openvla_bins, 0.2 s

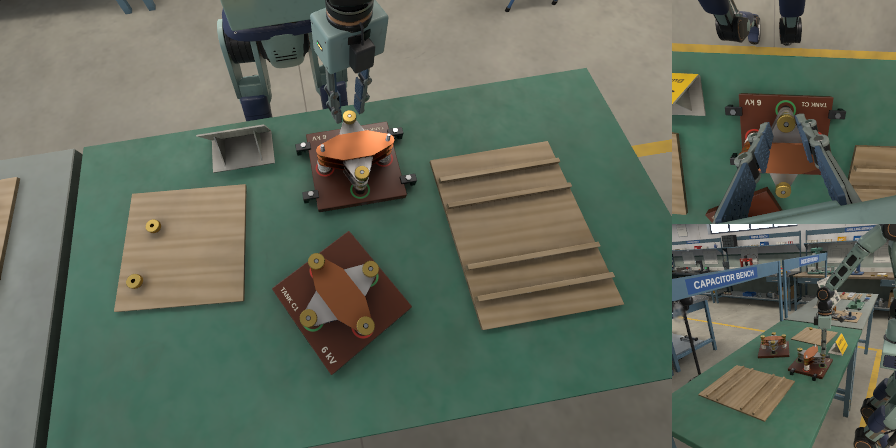R 23 -227 587, 3 33 94, 89 -43 13, 37. Base. Camera 602, -3 -33 -94

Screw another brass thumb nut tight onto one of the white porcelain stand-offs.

106 134 111 127 110 73 74 128 128 128
